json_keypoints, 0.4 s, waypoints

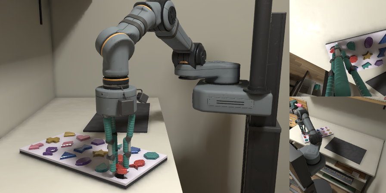R 293 561 870, 0 -1 -100, 98 22 -1, 25. Base. Camera 26 1242 1197, 27 -94 -20, -96 -28 0
{"arm": {"points": [293.3, 561.5, 989.9, 270.8, 555.9, 870.1, 314.7, 565.7, 869.8]}, "base": [0.0, 0.0, 0.000]}

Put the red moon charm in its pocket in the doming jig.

{"arm": {"points": [292.9, 560.2, 977.2, 275.9, 556.2, 857.2, 310.6, 563.9, 857.3]}}
